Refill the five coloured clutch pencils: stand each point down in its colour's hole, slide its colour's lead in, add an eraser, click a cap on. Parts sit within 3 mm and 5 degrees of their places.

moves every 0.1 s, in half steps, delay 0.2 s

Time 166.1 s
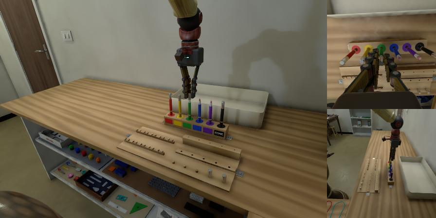C526 R524573425500600500585500447012e483452341

R498496497
R497492495
hold
R499494496
R501498497
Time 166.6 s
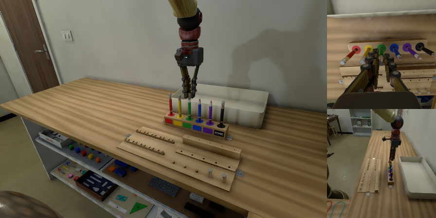C526 R524572425500600500585500447012e483451341

R501502497
R501502497
R501502497
hold
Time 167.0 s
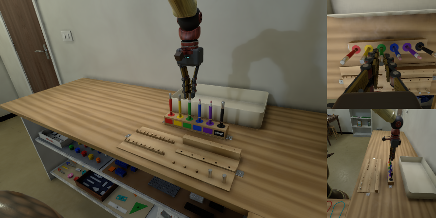C526 R524572425500600500585500447012e483451341

hold
hold
R499496498
hold
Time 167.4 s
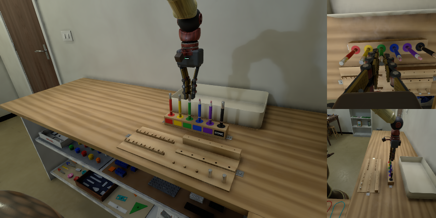C526 R524573425500600500585500447012e483452341

R499496498
R499494498
hold
hold
